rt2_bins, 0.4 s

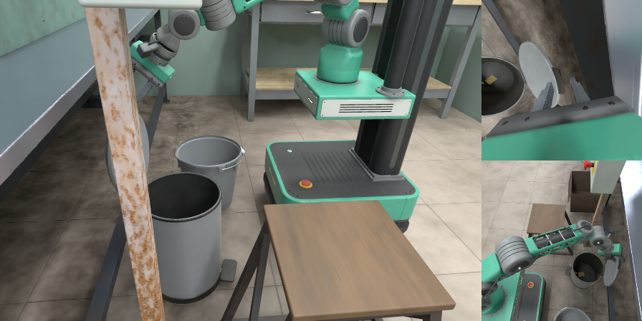R 733 260 637, 63 -13 -77, 75 -16 64, 40. Camera 531 1130 945, -11 -86 -50, -99 11 3

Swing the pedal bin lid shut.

0 133 128 112 128 128 128 161
